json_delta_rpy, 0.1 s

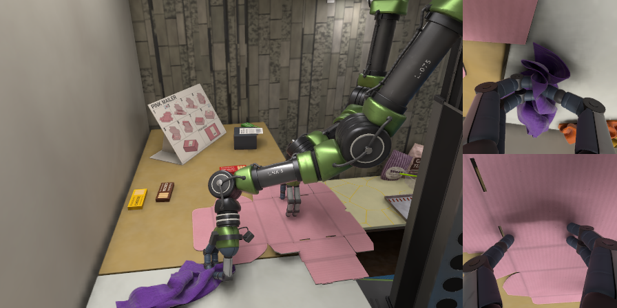R 405 -11 20, 8 4 -100, -25 97 2, 85, tips 0 -51 145, 12 50 146, -12 51 146. L 607 312 10, 29 18 -94, -53 85 0, 0, tips 0 9 129, 12 -8 129, -12 -5 131. Base. Camera 475 894 643, 11 -89 -43, -99 -11 -4

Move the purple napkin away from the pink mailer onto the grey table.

{"right": {"grip": 0.72}, "left": {"position": {"x": 6.8, "y": 6.3, "z": -0.3}, "rotation": {"roll": 0.1, "pitch": -0.2, "yaw": -1.2}}}
